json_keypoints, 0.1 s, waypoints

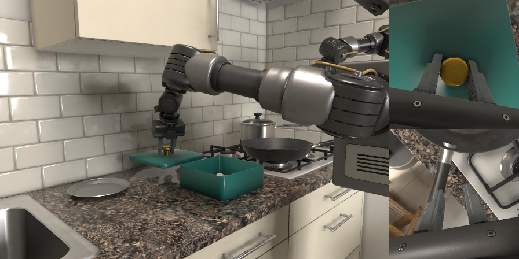R 410 -336 176, 0 0 -100, 92 -39 0, 28. L 750 182 96, 40 -15 -91, -36 -93 0, 34. Camera -179 844 324, 75 -65 -13, -66 -75 -2
{"right": {"points": [410.7, -335.5, 295.8, 388.1, -326.5, 175.9, 432.6, -345.1, 175.8]}, "left": {"points": [702.8, 200.4, 205.1, 740.5, 156.5, 96.5, 760.1, 207.3, 96.5]}}

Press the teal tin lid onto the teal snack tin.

{"right": {"points": [410.5, -335.2, 295.7, 388.1, -326.1, 175.7, 432.5, -345.0, 175.7]}, "left": {"points": [633.9, 188.4, 235.5, 677.7, 161.1, 126.7, 684.8, 179.8, 126.8]}}
